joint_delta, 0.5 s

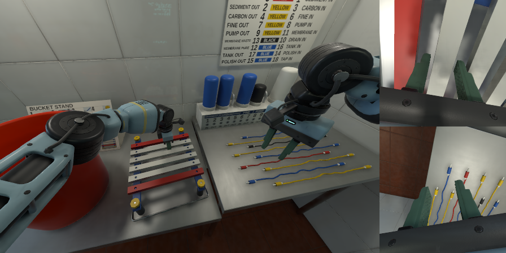R joints 134 53 -92 120 -71 96 -60, 403 -230 346, 0 0 -100, 79 61 1, 36. L joints 111 6 -121 45 112 -68 142, 638 115 95, 0 0 -100, -96 -28 0, 36. Torso joints 443. Base. Head 0 40. Camera 178 0 615, 77 0 -64, 0 -100 0

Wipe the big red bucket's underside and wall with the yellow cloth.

R565476517446564555487500 L584554497618513480435545 B500500500
